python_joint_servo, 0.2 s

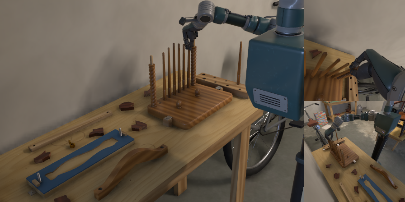R joints 71 54 -59 103 42 -89 60, 619 -265 1044, 9 -7 -99, 93 -36 11, 2, tips 14 36 124, 23 49 125, 7 56 126, -10 40 58, -21 39 54. Torso joints 696. Base. Camera -337 947 1558, 63 -63 -46, -72 -69 -5
arm.servo_j([1.238, 0.935, -1.030, 1.803, 0.735, -1.551, 1.045])
arm.gripper.move(0.002)
arm.move_thumb(0.014, 0.036, 0.124)
arm.move_index(0.023, 0.049, 0.125)
arm.move_middle(0.007, 0.056, 0.126)
arm.move_ring(-0.010, 0.040, 0.058)
arm.move_little(-0.021, 0.039, 0.054)
torso.move(0.696)
base.move(0.000, 0.000, 0.000)

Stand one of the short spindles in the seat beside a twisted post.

arm.gripper.move(0.006)
arm.move_thumb(0.015, 0.034, 0.124)
arm.move_index(0.024, 0.055, 0.127)
arm.move_middle(0.007, 0.059, 0.126)
arm.move_little(-0.020, 0.039, 0.054)
